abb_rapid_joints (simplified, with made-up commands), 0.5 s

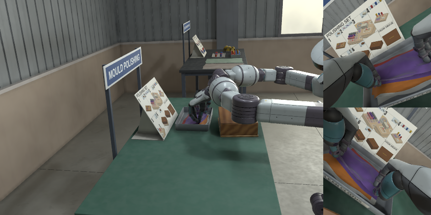R joints 118 68 -78 98 71 -62 28, 819 -431 41, 0 0 -100, 100 8 0, 4, tips 21 46 153, 30 69 154, 5 70 154. L joints 128 1 -90 78 56 -85 82, 834 -245 55, 1 0 -100, -100 -8 -1, 0, tips 21 -48 155, 25 -65 155, 6 -60 153. Torso joints 291. Base. Camera 627 1549 733, 22 -92 -31, -98 -21 -6
T_ROB_R: MoveAbsJ [117.9,68.5,-78.2,98.1,71.1,-61.6,28.2], v10, fine, tool0;
T_ROB_R: g_MoveTo 3.7;
T_ROB_R: Set_thumb [21.3,45.6,152.5];
T_ROB_R: Set_index [29.6,69.4,154.0];
T_ROB_R: Set_middle [5.5,69.9,153.6];
T_ROB_L: MoveAbsJ [128.4,1.4,-90.1,77.6,55.7,-84.7,82.2], v10, fine, tool0;
T_ROB_L: g_MoveTo 0.0;
T_ROB_L: Set_thumb [20.9,-48.3,154.9];
T_ROB_L: Set_index [25.4,-65.3,155.4];
T_ROB_L: Set_middle [5.8,-59.9,153.4];
Set_torso [290.8];
Set_base [0.0,0.0,0.0];

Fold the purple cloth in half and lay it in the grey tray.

T_ROB_R: MoveAbsJ [118.3,69.3,-77.7,99.3,71.4,-62.5,28.4], v30, fine, tool0;
T_ROB_R: g_MoveTo 13.2;
T_ROB_R: Set_thumb [21.3,41.5,153.2];
T_ROB_R: Set_index [29.6,74.8,154.3];
T_ROB_R: Set_middle [5.5,75.2,154.9];
T_ROB_L: Set_thumb [24.6,-79.4,143.1];
T_ROB_L: Set_index [28.4,-45.3,147.5];
T_ROB_L: Set_middle [6.5,-54.4,150.7];
Set_base [0.0,-0.1,0.0];
